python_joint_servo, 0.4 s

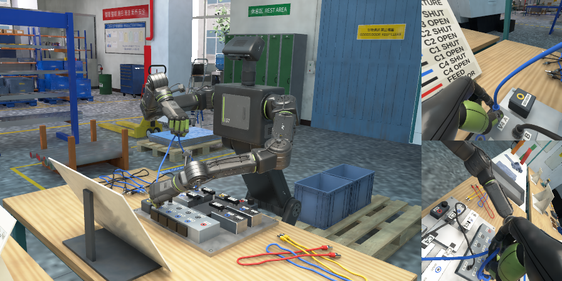R joints 82 11 -56 80 91 -86 -23, 475 64 301, -1 0 -100, 0 100 0, 0, tips 16 40 106, 19 49 108, 6 45 63, -10 43 56, -22 42 51. L joints 65 32 -75 63 115 -49 -14, 578 83 88, -31 -50 -81, -82 57 -4, 0, tips 23 -38 123, 16 -59 125, 7 -45 62, -10 -43 56, -22 -42 51. Torso joints 453. Base. Camera 1358 1113 612, -69 -69 -23, -71 70 3
right.servo_j([1.427, 0.188, -0.983, 1.399, 1.586, -1.499, -0.407])
right.gripper.move(0.000)
right.move_thumb(0.016, 0.040, 0.106)
right.move_index(0.019, 0.049, 0.108)
right.move_middle(0.006, 0.045, 0.063)
right.move_ring(-0.010, 0.043, 0.056)
right.move_little(-0.022, 0.042, 0.051)
left.servo_j([1.141, 0.567, -1.301, 1.101, 2.014, -0.852, -0.243])
left.gripper.move(0.000)
left.move_thumb(0.023, -0.038, 0.123)
left.move_index(0.016, -0.059, 0.125)
left.move_middle(0.007, -0.045, 0.062)
left.move_ring(-0.010, -0.043, 0.056)
left.move_little(-0.022, -0.042, 0.051)
torso.move(0.453)
base.move(0.000, 0.000, 0.000)

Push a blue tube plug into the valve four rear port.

right.servo_j([1.427, 0.188, -0.983, 1.401, 1.586, -1.499, -0.404])
right.move_thumb(0.018, 0.045, 0.103)
right.move_index(0.022, 0.042, 0.103)
right.move_middle(0.006, 0.044, 0.063)
right.move_ring(-0.011, 0.042, 0.056)
right.move_little(-0.021, 0.042, 0.051)
left.servo_j([1.144, 0.572, -1.304, 1.110, 2.008, -0.854, -0.232])
left.gripper.move(0.003)
left.move_thumb(0.024, -0.034, 0.124)
left.move_index(0.016, -0.062, 0.125)
left.move_middle(0.007, -0.045, 0.063)
left.move_ring(-0.010, -0.044, 0.055)
left.move_little(-0.021, -0.041, 0.051)
